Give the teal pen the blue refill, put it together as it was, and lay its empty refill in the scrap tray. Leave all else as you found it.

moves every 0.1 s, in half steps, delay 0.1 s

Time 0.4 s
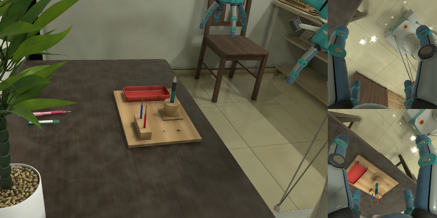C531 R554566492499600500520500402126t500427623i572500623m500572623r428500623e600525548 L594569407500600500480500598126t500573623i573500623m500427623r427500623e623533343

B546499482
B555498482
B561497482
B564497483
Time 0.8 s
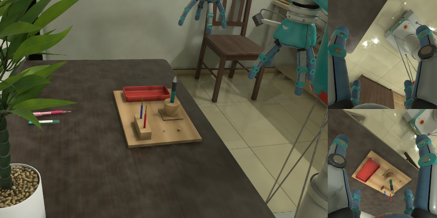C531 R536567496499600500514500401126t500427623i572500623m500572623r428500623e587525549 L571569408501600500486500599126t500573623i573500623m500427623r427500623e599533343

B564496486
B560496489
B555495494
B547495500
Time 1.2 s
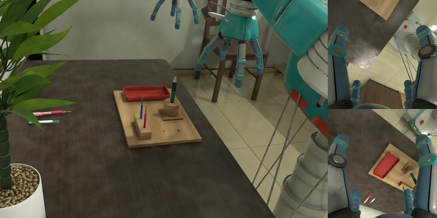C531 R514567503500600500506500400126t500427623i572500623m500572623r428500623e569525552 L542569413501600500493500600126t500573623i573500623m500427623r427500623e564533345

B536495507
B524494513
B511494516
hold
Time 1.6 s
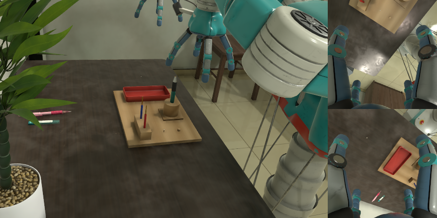C531 R502567505500600500504500400126t500427623i572500623m500572623r428500623e558525553 L528569414501600500496500600126t500573623i573500623m500427623r427500623e545533346

hold
hold
hold
hold
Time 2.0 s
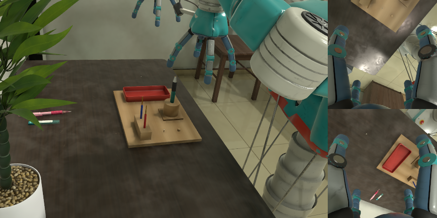C531 R501567503499600500506500400126t500427623i572500623m500572623r428500623e554525551 L528569412501600500494500600126t500573623i573500623m500427623r427500623e547533345

hold
hold
hold
R517504495500516500500t500503500i497500500m500497500r503500500 L500498508500530500500t500497500i496500500m500504500r504500500e503484506 B500500500
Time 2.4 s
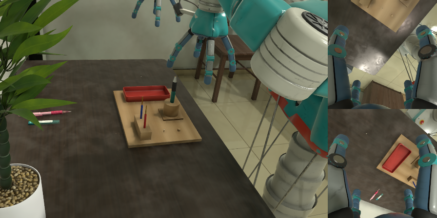C531 R501567503499600500506500400126t500427623i572500623m500572623r428500623e554525551 L529569412501600500494500600126t500573623i573500623m500427623r427500623e547533345

R537514489501532499500t500512500i489500500m500489500r511500500 L497500520501562501500t500488500i488500500m500512500r512500500e504472513
R557528487501538499500i488500500m500488500r512500500 L494500531500574503500t500488500i488500500m500512500r512500500e499476525
R561540483500540500500t500510499i489500499m500489499r511500499 L491504539499574501500t500490500i489500500m500511500r511500500e491496539
R547542488500538500500t500507499i490500499m500490499r510500499 L488510551500574500500t500493500i489500500m500511500r511500500e485512551
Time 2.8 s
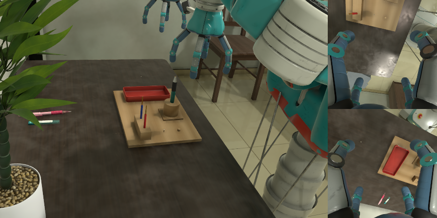C531 R510572500500600500484500401110t500438623i562500624m500562624r438500624e556525554 L527570417500600500536500593110t500562623i562500623m500438623r438500623e548529347

R530538494500538500500t500506500i489500500m500489500r511500500 L485514559500576500500t500494500i489500500m500511500r511500500
R513526496500538500500t500505500i488500500m500488500r512500500 L483516563500574500500t500495500i489500500m500511500r511500500
R504514499500536500500t500505500i488500500m500488500r512500500 L483520563500574500500t500495500i489500500m500511500r511500500
R503504500500524500500t500507500i488500500m500488500r512500500 L482522565501576501500t500493500i489500500m500511500r511500500
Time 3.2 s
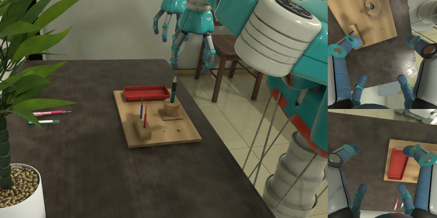C531 R515579499500600500457500410091t500445623i550500623m500550623r450500623e558527557 L523574430501600500579500561091t500555624i550500623m500450623r450500623e544532360

Rt500508500i488500500m500488500r512500500 L483524563501576501500t500492500i489500500m500511500r511500500
Rt500509500i488500500m500488500r512500500 L488524556500574500500t500491500i488500500m500512500r512500500
Rt500509500i488500500m500488500r512500500 L489522546499574501500t500491500i488500500m500512500r512500500
Rt500509500i488500500m500488500r512500500 L491518537501574501500t500491500i487500500m500513500r513500500
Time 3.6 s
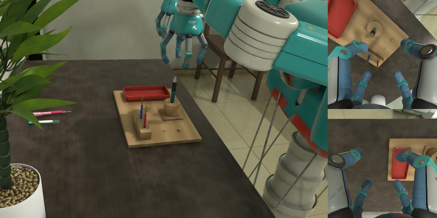C531 R515580499500600500450500413068t500455623i536500623m500536623r464500623e558527557 L520579442501600500600499510070t500545624i537500624m500463624r463500624e543536373

Rt500512500i488500500m500488500r512500500 L494514528501574501500t500488500i487500500m500513500r513500500
Rt500512500i488500500m500488500r512500500 L497510520500574500500t500488500i487500500m500513500r513500500
Rt500512500i488500500m500488500r512500500 L497506514500576500500t500487499i494500499m500506499r506500499
Rt500512500i488500500m500488500r512500500 L498502510500576500500t500487499i493500499m500507499r507500499
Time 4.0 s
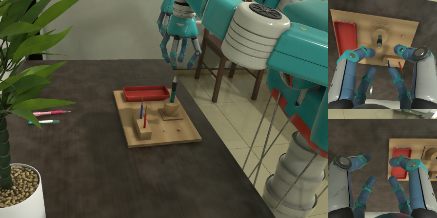C531 R515580499500600500450500413042t500468623i523500623m500523623r477500623e558527557 L518583448500600500590499456042t500532624i523500624m500477624r477500624e543539380

Rt500512500i494500500m500494500r506500500 L500500506501570501500t500487500
Rt500512500i495500499m500495499r505500499 L501498501501544501500t500494498i488500496m500512496r512500496
Rt500505499i495500498m500495498r505500498 Lt500498500i498500500m500502500r502500500
Rt500510495i482500491m500482491r518500491 Lt500495498i494500498m500506498r506500498
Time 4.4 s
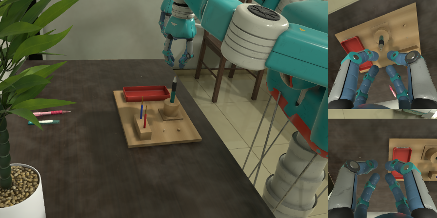C531 R515580499500600500450500413020t500482623i515500623m500515623r485500623e558527557 L517583449500600500565500424022t500520622i516500622m500484622r485500622e544540382

Rt500503500i499500500m500499500r501500500 Lt500486494i485500491m500515491r515500491
Rt500510496i488500493m500488493r512500493 Lt500500501i500500501m500500501r500500501
Rt500497503i506500503m500506503r494500503 Lt500495498i491500496m500509496r509500496
R503496500t500502499i497500498m500496498r503500498 L503496500t500506504i510500505m500490505r490500505
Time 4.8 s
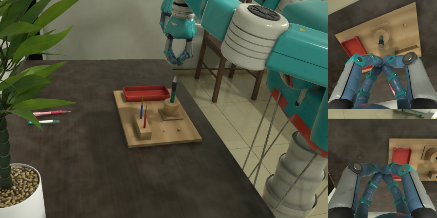C531 R515580499500600500450500413005t500489621i507500620m500508620r493500620e558527557 L517583449500600500565500424009t500513620i509500619m500491619r491500619e544540382

R503494500t500508495i487500492m500486491r513500492 L504494501t500503502
Rt500501500i499500500m500498500r501500500
Rt500505498i493500496m500492495r507500496 L503496500
Rt500498502i501500501m500499500r499500501
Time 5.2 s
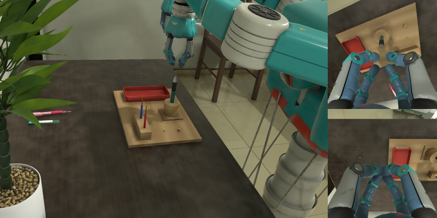C531 R515579499500600500450500413004t500490620i506500620m500508621r494500620e558527557 L518583449500600500565500424020t500517623i516500623m500483623r484500623e544540382

Rt500497502i507500503m500505502r493500503
L503506500499502501500
L506524503499504501500
Rt500499501 L507542504500506500500
L504554501500506500500
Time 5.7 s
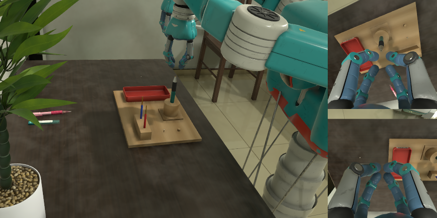C531 R515579499500600500450500413011t500487622i512500623m500512623r488500623e558527557 L518585449500600500564500423022t500517623i517500623m500482623r483500623e543541382

L503556500500506500500
L503548500500506500500
L501536499500506500500
L501520499500506500500
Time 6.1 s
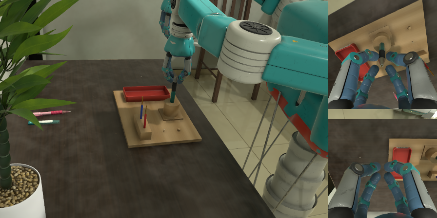C531 R515580499500600500450500413013t500487623i513500623m500513623r487500623e558527557 L519597449500600500560500420022t500517623i517500623m500482623r483500623e543547381

L500508500500504500500
L501502501
hold
hold
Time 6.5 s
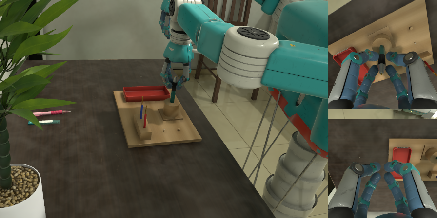C531 R515579499500600500450500413013t500487623i513500623m500513623r487500623e558527557 L518601449500600500558500418022t500517623i517500623m500482623r483500623e543549381

hold
Lt500495500i496500500m500505500r504500500
hold
Lt500495500i496500500m500505500r504500500
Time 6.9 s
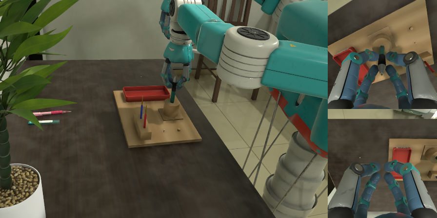C531 R515579499500600500450500413013t500487623i513500623m500513623r487500623e558527557 L519601449500600500558500418021t500517623i517500623m500483623r483500623e543549381

Lt500495500i495500500m500505500r505500500
Lt500495500i495500500m500505500r505500500
Lt500497500m500501500
Lt500496498i495500498m500506497r505500498
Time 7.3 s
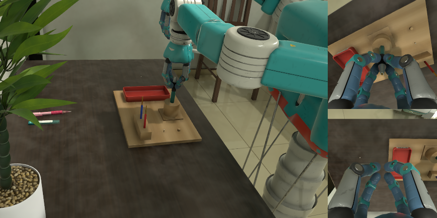C531 R515579499500600500450500413013t500487623i513500623m500513623r487500623e558527557 L519601449500600500558500418011t500511624i512500623m500487624r488500623e543549381

Lt500489493i485500490m500518489r515500490
Lt500482488i475500482m500527481r525500482
Lt500480487i473500480m500529479r527500480
L503496500500490500500t500482487i474500481r526500481
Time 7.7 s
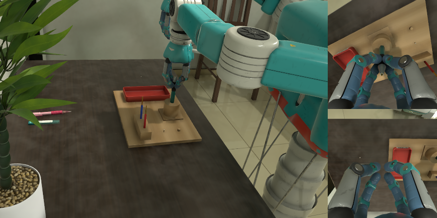C531 R515580499500600500450500413013t500487623i513500623m500513623r487500623e558527557 L518601449500600500558500418008t500509623i510500622m500489623r490500622e543549381

L503496500500472500500t500482488
L500496500500446500500
L500496500500418500500m500528480
L500496500500400500500
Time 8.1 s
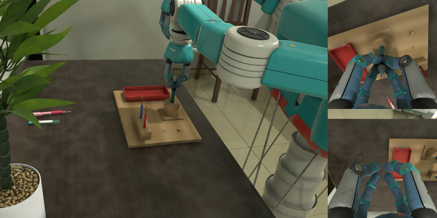C531 R515579499500600500450500413013t500487623i513500623m500513623r487500623e558527557 L519601449500600500574500432007t500509622i510500622m500488623r490500622e543549381

L500496500500392500500
L501496499501392501500
L501496499501394501500
L500496500500392500500
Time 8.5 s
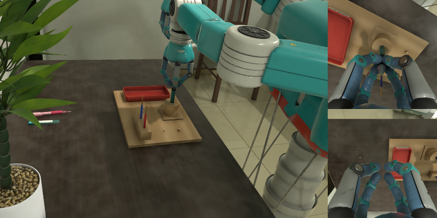C531 R515579499500600500450500413013t500487623i513500623m500513623r487500623e558527557 L519601450500600500600500502007t500509622i510500622m500488623r490500622e543549381

L500496500500392500500
L501496499500392500500
L501496499500394500500
L501496499500392500500e500506500
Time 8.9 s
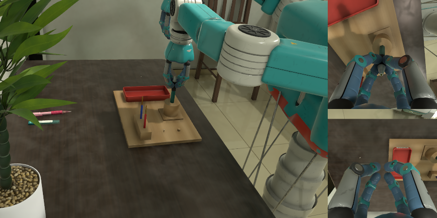C531 R515580499500600500450500413013t500487623i513500623m500513623r487500623e558527557 L519600450500600500569500572007t500509622i510500622m500488623r490500622e543548381

L501496499500394500500
L501496499500392500500
L501496499500394500500i475499481r525499482
L503496500500394500500i475499481r525499482
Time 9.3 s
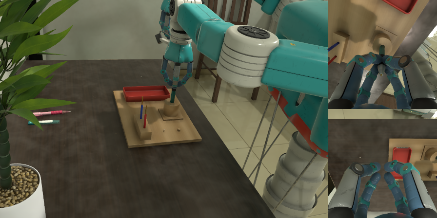C531 R515579499500600500450500413013t500487623i513500623m500513623r487500623e558527557 L518600450500600500497500600007t500509622i510500622m500488623r490500622e543549381

L503496500500392500500i475499482r525499482
L503496500501392501500i475499482r525499482
L503496500501394501500i475499482r525499482
L501496499500394500500i475499482r525499482
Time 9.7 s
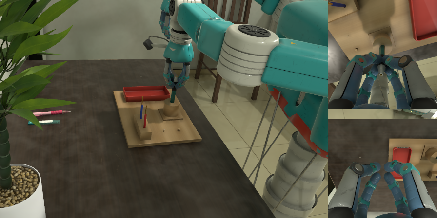C531 R515580499500600500450500413013t500487623i513500623m500513623r487500623e558527557 L518600450500600500427500568007t500509622i510500622m500488623r490500622e543548381

L503496500500392500500i475499482r525499482
L503496500500394500500i475498482r525498482
L503496500501394499500i475498482r525498482
L503498500500394500500i475498482r525498482
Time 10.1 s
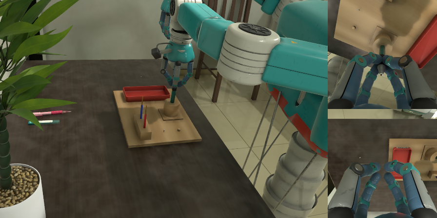C531 R515580499500600500450500413013t500487623i513500623m500513623r487500623e558527557 L518600449500600500400500496007t500509622i510500622m500488623r490500622e543547381

L503498500500394500500i475498482r525498482e500506500
L501496501500394500500i475498482r525498482
L501496501500394500500i475498482r525498482
L503496500500394500500i475498482r525498482
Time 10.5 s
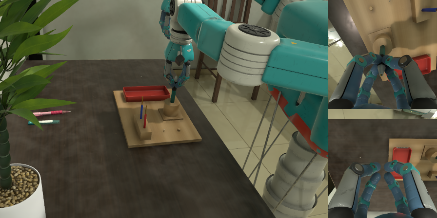C531 R515579499500600500450500413013t500487623i513500623m500513623r487500623e558527557 L518600449500600500433500426007t500509622i510500622m500488623r490500622e543548381

L503498500500392500500i475498482r525498482
L501498499500416500500i475498482m500529479r525498482
L503498500500458500500i475498482r525498482
Li475498482r525498482
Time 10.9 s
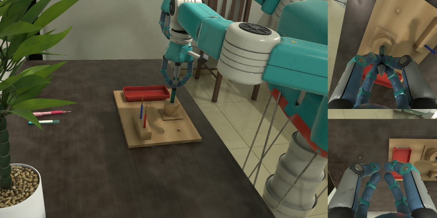C531 R515579499500600500450500413013t500487623i513500623m500513623r487500623e558527557 L519600449500600500499500400007t500509622i510500622m500488623r490500622e543547381

Li475498482r525498482
Li475498482r525498482
L501496501500506500500t500490494i485498491m500517490r515498491
L500496500500514500500t500499499i498500499m500502499r502500499
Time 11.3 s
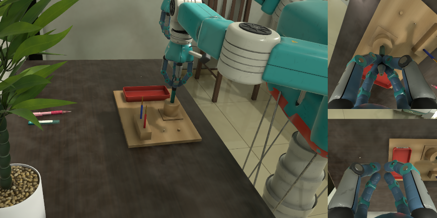C531 R515580499500600500450500413013t500487623i513500623m500513623r487500623e558527557 L519600449500600500504500400007t500509622i510500622m500488623r490500622e543547381

L501496501500538500500t500501500i501500500m500499500r499500500
L503498500500574500500t500502500i502500500m500498500r498500500
L501498499500600500500t500503500i503500500m500497500r497500500
L501498499500610500500
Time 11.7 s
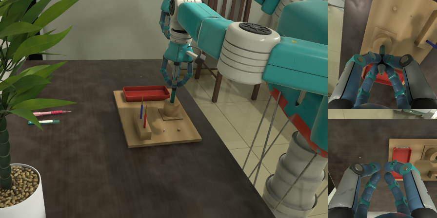C531 R515580499500600500450500413013t500487623i513500623m500513623r487500623e558527557 L519600450500600500474500403011t500511623i512500623m500486623r488500623e543547381

L500496500500612500500t500502500
L501496501501612501500t500503500
L503498500500614503500i502500500r498500500
L501498499499612501500
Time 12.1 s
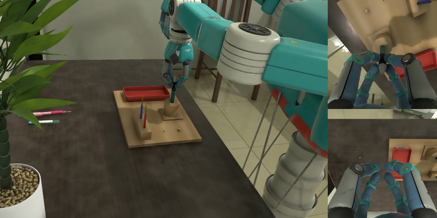C531 R515580499500600500450500413013t500487623i513500623m500513623r487500623e558527557 L518600450500600500411500454016t500514623i514500623m500484623r486500623e543547381

L501498499500612500500t500501500
L503496500500612500500
L503498500500612500500
L501496501499612501500
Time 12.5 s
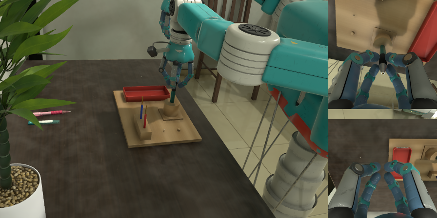C531 R515580499500600500450500413013t500487623i513500623m500513623r487500623e558527557 L518600449500600500406500534018t500516623i516500623m500484624r484500623e543548381

L501498501500612500500
L503498500500612500500
L501498499500612500500
L501496499500612500500
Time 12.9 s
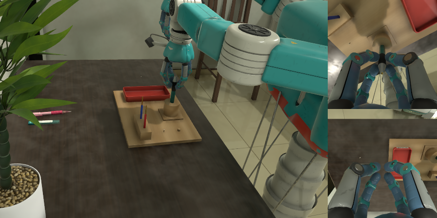C531 R515579499500600500450500413013t500487623i513500623m500513623r487500623e558527557 L519600450500600500462500592018t500516623i516500623m500484624r484500623e543548381

L501496499500612500500
L501496501500612500500
L501498501500612500500
L503498500500614500500
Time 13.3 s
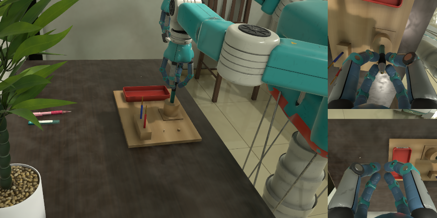C531 R515579499500600500450500413013t500487623i513500623m500513623r487500623e558527557 L518600449500600500542500591018t500516623i516500623m500484624r484500623e543548381

L503498500500612500500
L500496500500612500500
L500496500500612500500
L503496500501612501500
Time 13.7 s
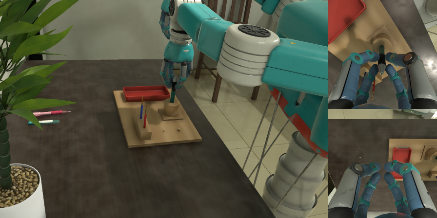C531 R515579499500600500450500413013t500487623i513500623m500513623r487500623e558527557 L518600450500600500596500529018t500516623i516500623m500484624r484500623e543548381

L503498500501592501500
L501498499499548501500
hold
L501496501500502500500
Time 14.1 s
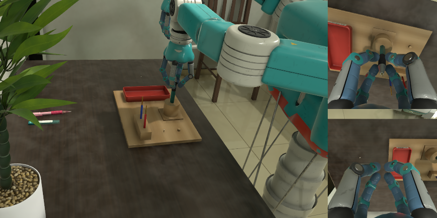C531 R515579499500600500450500413013t500487623i513500623m500513623r487500623e558527557 L518600449500600500595500468018t500516623i516500623m500484624r484500623e543548381

hold
hold
L503498500500496500500t500496501i496500501m500506500r504500501
L503498500500492500500
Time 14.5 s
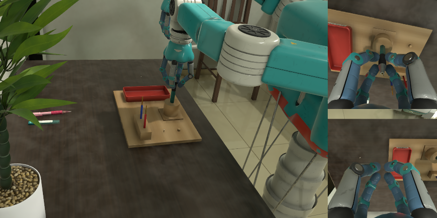C531 R515579499500600500450500413013t500487623i513500623m500513623r487500623e558527557 L518600450500600500594500467018t500516623i516500623m500484624r484500623e543548381

L501498499500484500500t500496500i496500500r505500500
L501496499500470500500t500494499i494500499m500507499r506500499
L503496500500438500500t500499499i494500499m500502499r506500499e500508497
L501496501500408500500t500499499i498500499m500503498r502500499
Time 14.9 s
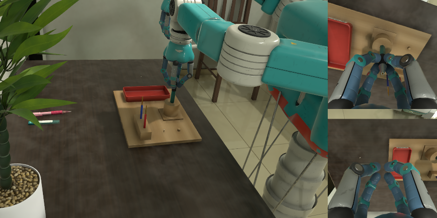C531 R515580499500600500450500413013t500487623i513500623m500513623r487500623e558527557 L518600449500600500598500480011t500512624i512500623m500488624r488500624e543548381

L501498501500394500500t500494496i492500495m500511494r509500495
L503498500500388500500t500488494i485500491m500518490r516500490
L503496500500388500500t500485492i480500488m500522487r520500487
L501496499500390500500i481500488
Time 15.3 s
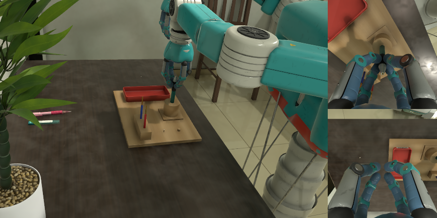C531 R515579499500600500450500413013t500487623i513500623m500513623r487500623e558527557 L519600450500600500586500551008t500511623i511500623m500489623r489500623e543549381

L503496500500390500500
L503496500501388501500
L503496500501388501500
L501496499500390500500
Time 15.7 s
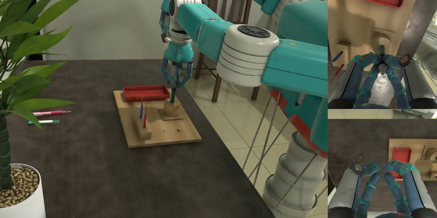C531 R515579499500600500450500413013t500487623i513500623m500513623r487500623e558527557 L519600450500600500520500598007t500510623i510500623m500490623r490500623e543548381

L503496500500388500500
L503496500500388500500
L503496500500388500500e500506503
L500496500500388500500
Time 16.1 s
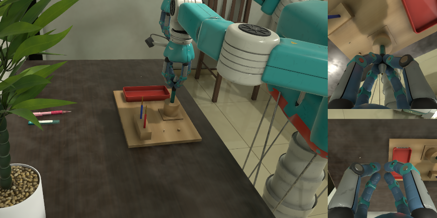C531 R515580499500600500450500413013t500487623i513500623m500513623r487500623e558527557 L519600450500600500442500582007t500511623i510500623m500490623r490500623e543548381

L503496500500388500500
L503496500500388500500
L503496500500388500500
L501496499500390500500
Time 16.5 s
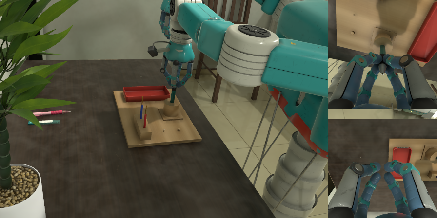C531 R515580499500600500450500413013t500487623i513500623m500513623r487500623e558527557 L519600450500600500401500513007t500511623i510500623m500490623r490500623e543548381

L501496499500388500500
L503496500500388500500
L503496500501388501500
L501496499501388501500
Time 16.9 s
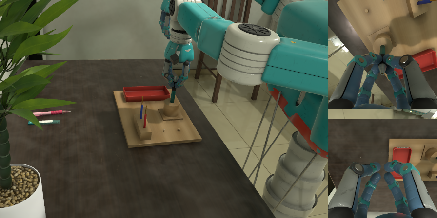C531 R515580499500600500450500413013t500487623i513500623m500513623r487500623e558527557 L519600450500600500423500436007t500511623i510500623m500490623r489500623e543548381

L500498500500390500500
L501498501500396500500
L503496500500434500500
L501496499500476500500
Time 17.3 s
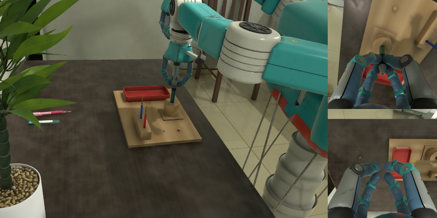C531 R515579499500600500450500413013t500487623i513500623m500513623r487500623e558527557 L518600450500600500493500400007t500510623i510500623m500490623r489500623e543547381

L501496499500496500500
hold
L503496500500502500500t500490494i486500492m500516491r514500492
L503496500500510500500t500497499i495500498m500506498r505500498
